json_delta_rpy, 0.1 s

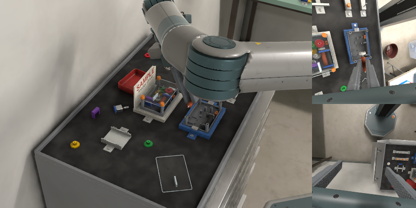R 471 -225 417, 0 0 -100, 0 100 0, 128. L 492 337 107, -41 -3 -91, -91 -8 41, 11. Base. Camera 122 1153 858, 38 -65 -66, -85 -53 3

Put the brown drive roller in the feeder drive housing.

{"left": {"position": {"x": -2.5, "y": -2.7, "z": -14.0}, "rotation": {"roll": -0.1, "pitch": 0.8, "yaw": 0.3}, "grip": 0.08}}
